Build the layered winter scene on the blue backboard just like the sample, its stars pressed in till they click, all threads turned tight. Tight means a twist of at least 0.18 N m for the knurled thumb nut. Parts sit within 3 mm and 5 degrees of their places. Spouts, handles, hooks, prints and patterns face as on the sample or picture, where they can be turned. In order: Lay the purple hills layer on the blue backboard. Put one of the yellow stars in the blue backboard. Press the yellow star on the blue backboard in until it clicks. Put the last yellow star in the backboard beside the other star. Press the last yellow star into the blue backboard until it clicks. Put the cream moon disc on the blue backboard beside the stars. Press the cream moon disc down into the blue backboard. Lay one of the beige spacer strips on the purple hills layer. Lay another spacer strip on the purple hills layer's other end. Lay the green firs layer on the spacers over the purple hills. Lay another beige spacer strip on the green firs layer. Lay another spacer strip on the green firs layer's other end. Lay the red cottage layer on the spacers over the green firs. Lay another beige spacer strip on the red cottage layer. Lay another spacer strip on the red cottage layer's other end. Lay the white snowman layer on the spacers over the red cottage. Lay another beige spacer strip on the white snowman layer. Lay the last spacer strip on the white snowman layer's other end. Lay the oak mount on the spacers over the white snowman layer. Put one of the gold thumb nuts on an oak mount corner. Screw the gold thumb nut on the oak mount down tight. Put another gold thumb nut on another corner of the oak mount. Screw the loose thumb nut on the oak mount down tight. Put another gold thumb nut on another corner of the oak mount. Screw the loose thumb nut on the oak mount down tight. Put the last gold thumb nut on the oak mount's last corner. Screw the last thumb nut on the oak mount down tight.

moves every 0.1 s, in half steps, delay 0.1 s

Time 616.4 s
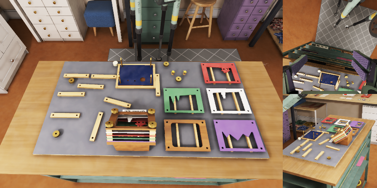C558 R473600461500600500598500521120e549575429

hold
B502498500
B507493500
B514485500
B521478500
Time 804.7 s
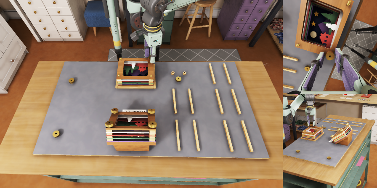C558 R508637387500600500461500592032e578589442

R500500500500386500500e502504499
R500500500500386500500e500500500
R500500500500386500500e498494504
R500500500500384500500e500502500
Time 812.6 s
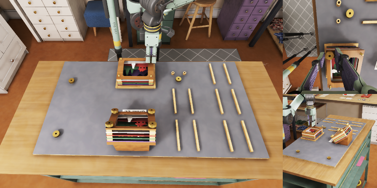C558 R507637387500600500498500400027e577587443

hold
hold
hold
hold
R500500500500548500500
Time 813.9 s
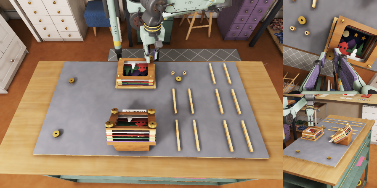C558 R508637387500600500402500482024e581599434

R497500499500616500500e498490504
R497500499500616500500e499496503
R498500501500616500500e500502500
R500500500500618500500e501504497
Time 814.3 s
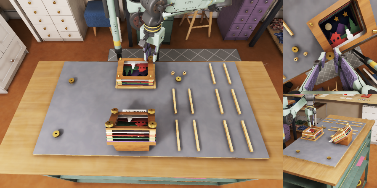C558 R508637387500600500421500561024e581599434

R500500500500616500500e501504494
R500500500500614500500e499496503
R498500501500616500500e498494504
R498500501500614500500e500500500
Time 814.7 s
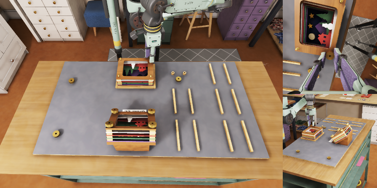C558 R507637386500600500495500600024e581599434

R500500500500616500500e501502497
R500500500500616500500e501502497
R500500500500616500500e499500498
R500500500500616500500e500500500
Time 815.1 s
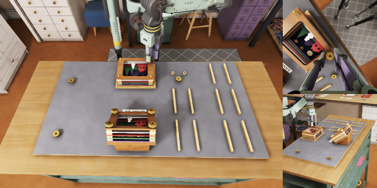C558 R507637386500600500570500571024e581599433

R501500502500616500500e500500500
R501500502500616500500e499494506
R500500500500616500500e504512491
R500500500500616500500e504520483
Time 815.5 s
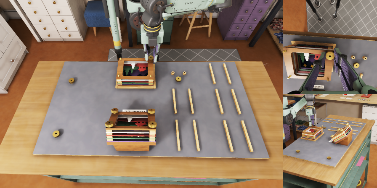C558 R507637387500600500600500494024e581599434

R500500500500608500510e504532473
R502500499500566500508
hold
hold
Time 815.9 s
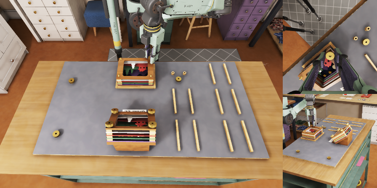C558 R507637387500600500571500430029e582605429

R498500501500500500500
hold
R500500500
hold
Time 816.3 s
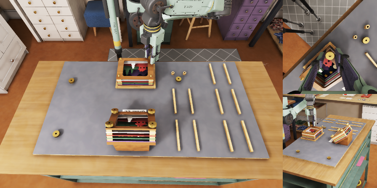C558 R507637387500600500570500429032e582605429

hold
R500500500500452500500
R500500500500406500500e488434552
R500498500500388500500
R500500500500384500500
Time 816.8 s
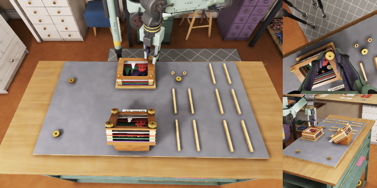C558 R507637387500600500594500465032e581598434

R500500500500384500500e485458536
R500500500500386500500e498494508
R500500500500386500500e502504499
R500500500500384500500e501502502
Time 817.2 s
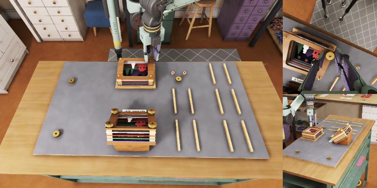C558 R507637387500600500588500547032e578589441

R500500500500384500500e499498503
R500500500500384500500e501500502
R502500499500386500500e501500502
R500500500500386500500e502506499
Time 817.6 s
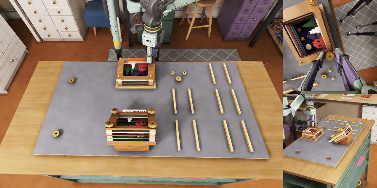C558 R507637387500600500523500597032e578589441

R500500500500384500500e501506497
R500500500500386500500e500502500
R500500500500386500500e499496503
R500500500500384500500e502502499
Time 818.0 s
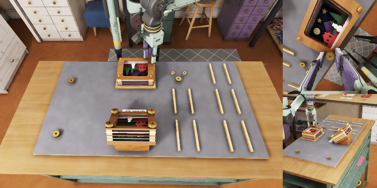C558 R507637387499600500442500582032e578589441

R500500500500386500500e502502499
R500500500500386500500e499498503
R500500500500384500500e496494505
R500500500500386500500e500502500
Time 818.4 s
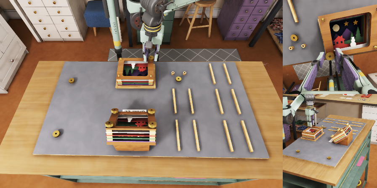C558 R507637387500600500401500512032e578589442

R500500500500384500500e501502497
R500500500500384500500e500498500
R500500500500384500500e498496501
R500500500500384500500e500500500
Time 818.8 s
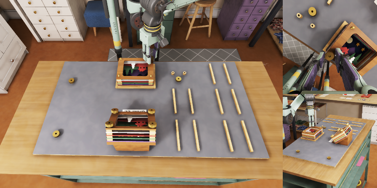C558 R507637387500600499426500433032e578589442

R500500500500386500500e501502497
R500500500500394500483e498494504
R500500500500432500500
R500500500500472500500e498494504
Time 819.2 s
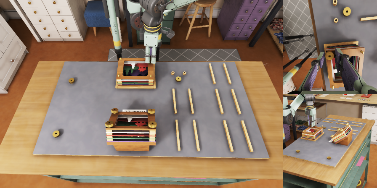C558 R507637387500600499495499400030e578588442

hold
R500500500
hold
hold
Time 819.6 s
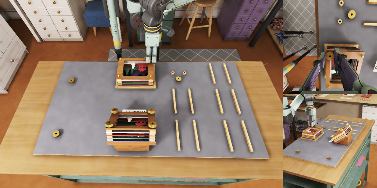C558 R507637387500600500500500400024e578588443

hold
R500500500500548500500
R500500500500598500500
R499500498500618500500e522570446
R499500498500620500500e511536472
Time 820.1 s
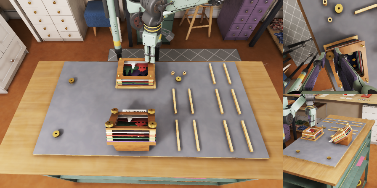C558 R508637387500600500456500410024e580594438

R498500501500618500500e503510493
R498500501500618500500e501504497
R500500500500618500500e501506494
R500500500500620500500e500500500
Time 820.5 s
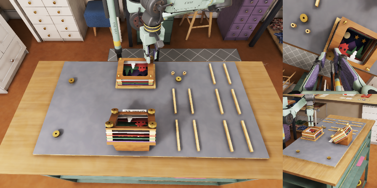C558 R507637387500600499403500475023e581599434

R500500500500620500500e498496501
R500500500500622500500e499502498
R500500500500620500500e498498501
R500500500500622500500e498496501
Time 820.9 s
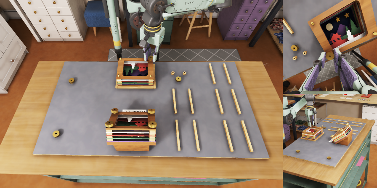C558 R507638387500600500419500558023e581599434

R500500500500620500500e499498498
R500500500500620500500e498500497
R500500500500618500500e499500498
R500500500500620500500e498496501
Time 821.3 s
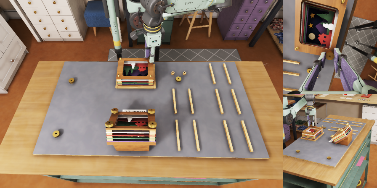C558 R507638387499600500492500600023e581599434

R500500500500620500500e498496501
R500500500500620500500e499500498
R500500500500620500500e501504494
R500500500500618500500e498496501
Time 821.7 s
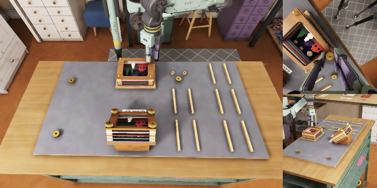C558 R507638387500600500571500570023e581599434

R500500500500606500500e500498500
R500500500500590500500e499496503
R500500500500574500500e501506494
R499500498500560500500e501506494
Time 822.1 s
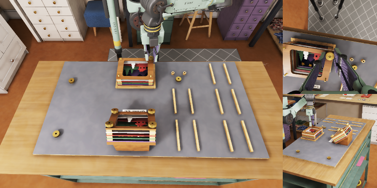C558 R507638387500600500600500506023e581599434

R499500498500534500500
hold
hold
R499500498498502501510
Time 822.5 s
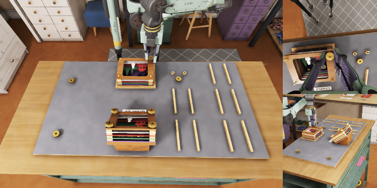C558 R507638387500600501599500486023e581600433

R499500498498502501509
hold
hold
hold
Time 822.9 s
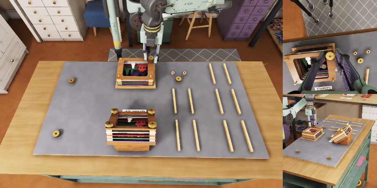C558 R507638387500600500599500485033e581600433

hold
R500486500
R502474499e495482503
R508470497500498500500
R518474491500492500500
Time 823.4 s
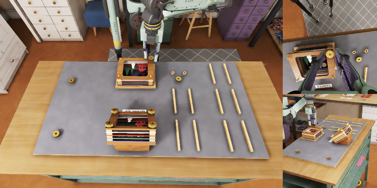C558 R508634386500600500599500485033e581599433

R540486477500468500500
R561500466502442499500
R576510459502424499500e497482552
R581516453500414500500e495478551
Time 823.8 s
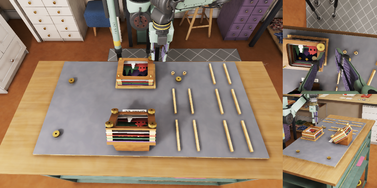C558 R517632381500600501599500514033e581597438

R581522453499410498500e493478540
R576530456499412498500e492480529
R566540462499422498500e495486522
R551546472499440498500e499496513
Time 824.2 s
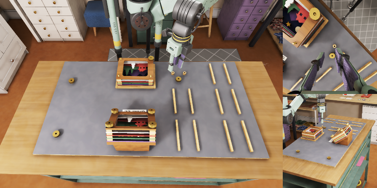C558 R534638371499600501571500571033e580592446

R528542484499466498500e502502506
R512532492499486498500
R501516497
hold
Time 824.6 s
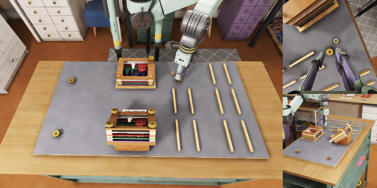C558 R539645368500600501554499584033e580592448

hold
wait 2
R500508500
R500518500
R500526500
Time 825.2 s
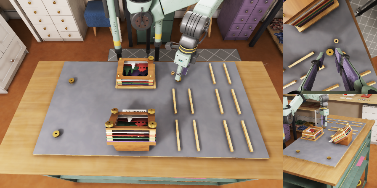C558 R539646368500600501554499584033e580593448

R500532500
R498528501
R500518500
R500508500
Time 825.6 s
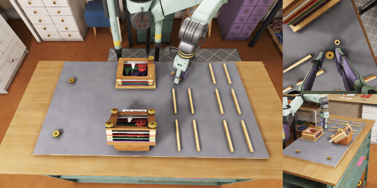C558 R539652368500600501554499584033e581595447

hold
hold
R500500500498498501486
hold
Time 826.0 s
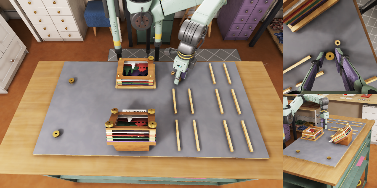C558 R539653368500600501554500584033e581596447

R500500500500500500500
hold
hold
hold
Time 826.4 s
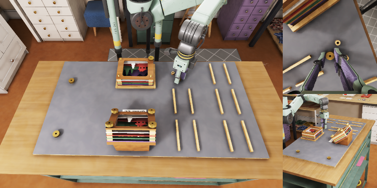C558 R539653368500600500553500584024e581596448

R500500500500500500494
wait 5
R500486500500498500500
R496470500500492500500
R481450500500474500500e496492490
R466440503500452500500e494486483
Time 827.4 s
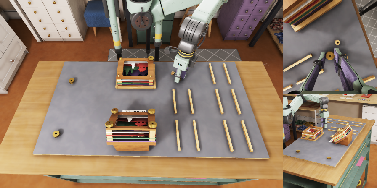C558 R539650368500600500551500586024e581594448

R452444502500432500500e491480475
R441454504500420500500e490478469
R433468503501414502500e491486460
R429476505501412502500e491488456
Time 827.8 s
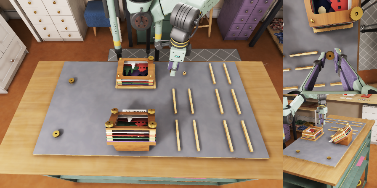C558 R529639369500600500509500600024e579591443

R427480504500410500500e489488453
R425482505500410500500e488488451
R426486507501412502500e488492448
R428486510501414502500e486496445
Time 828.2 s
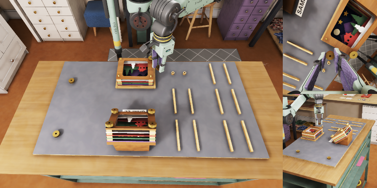C558 R514634370500600500447500585024e576588433

R427486511500412500500e485498443
R428484513500412500500e481494444
R430484516498412501500e478492447
R429484522498410501500e477498441
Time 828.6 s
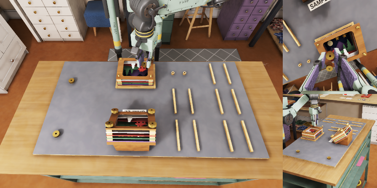C558 R498631372500600500407500537024e572586421

R433486529501412502500e474496445
R435486532501412502500e472492449
R438486540501414502500e470496450
R442492547500420500500e473506446
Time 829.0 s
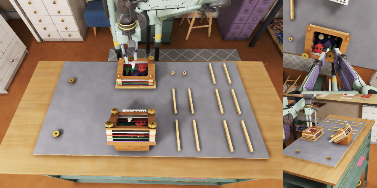C558 R484628378500600499404500473024e566584410

R456512542501440502500e478512455
R468530532501462502500e486518464
R484534515501482502500e494522473
R493528504500492500500e498524478
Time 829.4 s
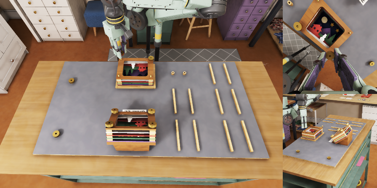C558 R474629387500600499425500434024e562586400

R498516501e500518486
hold
hold
hold
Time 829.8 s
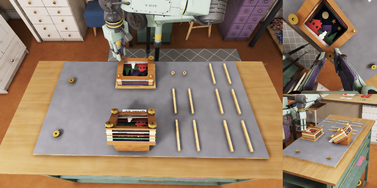C558 R473633388500600500427500432024e561589397

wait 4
R500504500
R500506500
R500508500
R500508500
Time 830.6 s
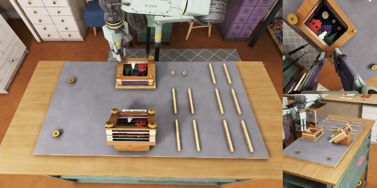C558 R473634388500600499427500432024e561590397

R500510500
R500510500
R500510500
R500506500
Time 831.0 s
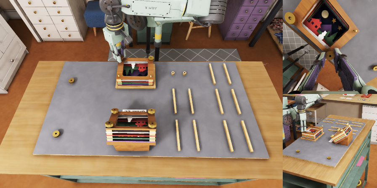C558 R473636388500600500427500432024e561590397

hold
hold
R502502499500548500500
R502502499500598500500
R500502500500618500500e493546464
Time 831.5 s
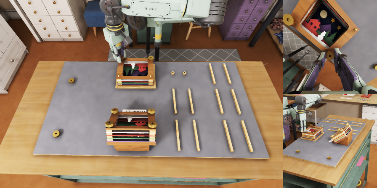C558 R473637388500600499419500442024e561593395

R500502500500620500500e496518486
R500502500500620500500e500508496
R499502498500618500500e500502500
R500502500500620500500e498494504
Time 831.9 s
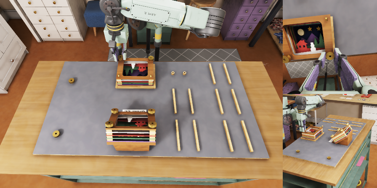C558 R473637388500600500403500524024e561599390

R500502500500618500500e498494504
R498502501500622500500e500498500
R498502501500622500500e498502497
R498502501500620500500e497504495
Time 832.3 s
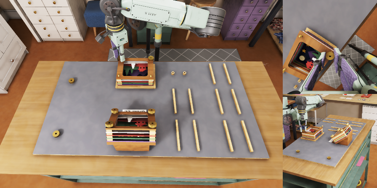C558 R473637388500600500457500590024e561598391

R498502501500618500500e499496503
R498502501500620500500e499494503
R498502501500622500500e499500498
R498502501500620500500e497506495
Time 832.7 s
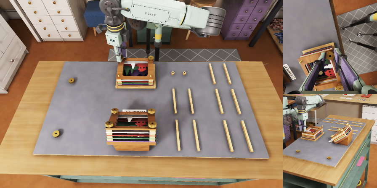C558 R473637388500600500541500591024e561598391

R499502503500620500500e497506495
R499502503500618500500e498504497
R501502502500620500500e500500500
R501502502500622500500e502498503
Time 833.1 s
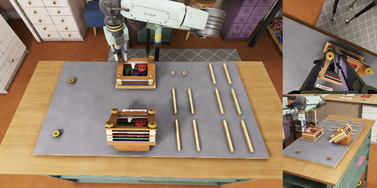C558 R473637388500600500596500527024e560599390

R501502502500620500500e499496503
R501502502500618500500e501500502
R501502502499622498500e497510492
R501502502499620498500e495520484
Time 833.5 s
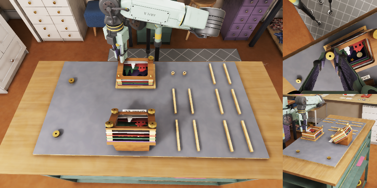C558 R473637388500600500582500443024e560599390

R500502500502610499510e488538470
R502502499502570499508
R502502499500526500500
hold
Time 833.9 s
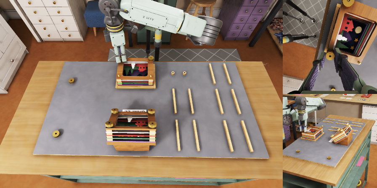C558 R473637388500600500522500403029e558605386

hold
hold
R500500500500452500500
R500500500500406500500e517434549
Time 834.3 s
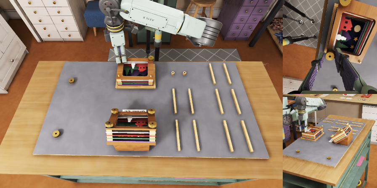C558 R473637388500600500520500402032e558606385

R500498500500388500500
R498498501500386500500
R500500500500386500500e504452540
R500500500500384500500e505484516
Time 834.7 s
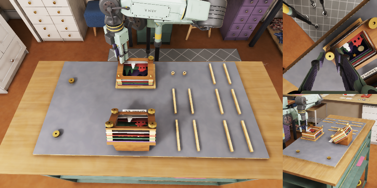C558 R473637388501600500582499442032e561591396

R500500500501386502500e502506499
R499500498501386502500e502508496
R500500500500382500500e501504497
R500500500500386500500e500500500
